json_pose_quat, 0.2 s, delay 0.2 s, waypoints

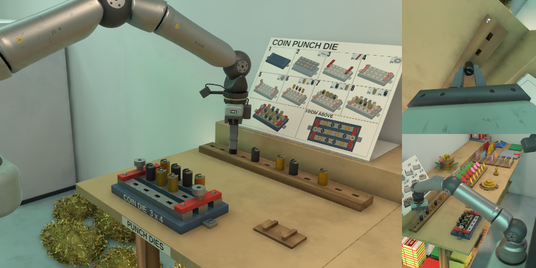R 694 -161 50, 0 0 -100, 79 61 0, 22. Base. Camera -116 -861 405, 67 69 -29, 72 -69 1
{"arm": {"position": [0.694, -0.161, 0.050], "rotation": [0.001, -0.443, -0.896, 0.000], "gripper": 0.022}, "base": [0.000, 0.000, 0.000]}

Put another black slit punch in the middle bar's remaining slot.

{"arm": {"position": [0.693, -0.162, 0.081], "rotation": [-0.005, -0.444, -0.896, 0.003], "gripper": 0.000}}
